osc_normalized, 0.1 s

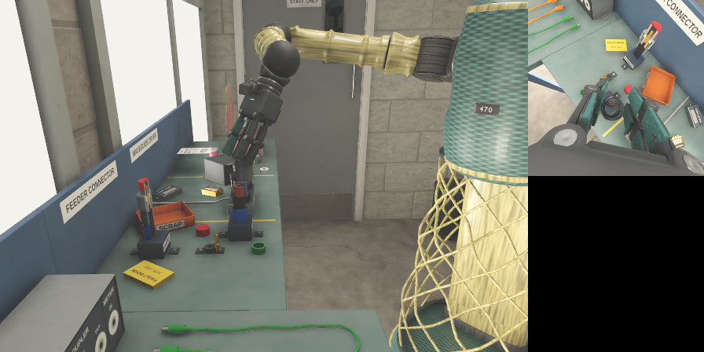R 803 -282 210, 54 -3 -84, -6 -100 0, 37. Base. Camera 1304 413 449, -60 -73 -33, -77 64 -3

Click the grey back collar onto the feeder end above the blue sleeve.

[0.022, -0.004, -0.039, 0.000, 0.000, 0.000, 1.00, 0.000, 0.000, 0.000]
